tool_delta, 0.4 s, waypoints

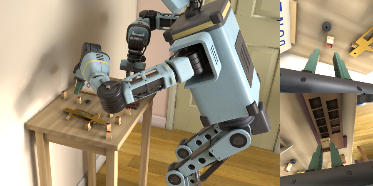R -9 792 1574, -11 95 -30, 95 1 -32, 18. L -243 792 1519, -30 95 8, -21 1 -98, 34. Base. Camera 863, 2 46 89, 100 -5 0

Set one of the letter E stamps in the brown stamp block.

R502500507500500500494 L500500500 B500500500
